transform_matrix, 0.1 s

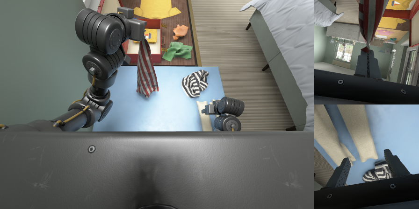R 370 -302 931, 26 0 -96, 0 100 0, 69. L 544 61 1325, 83 -31 -47, 35 94 0, 2. Base. Head 0 66. Camera 110 0 1618, 41 0 -91, 0 -100 0
right matrix: -0.965 0.002 0.263 0.370 0.003 1.000 0.000 -0.302 -0.263 0.000 -0.965 0.931; gripper: 0.069
left matrix: -0.436 0.349 0.830 0.544 0.163 0.937 -0.308 0.061 -0.885 0.001 -0.465 1.325; gripper: 0.002
base: 0.000 0.000 0.000
head: -0.002 1.153

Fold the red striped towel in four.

left matrix: -0.435 0.349 0.830 0.544 0.164 0.937 -0.309 0.061 -0.885 0.002 -0.465 1.325; gripper: 0.000
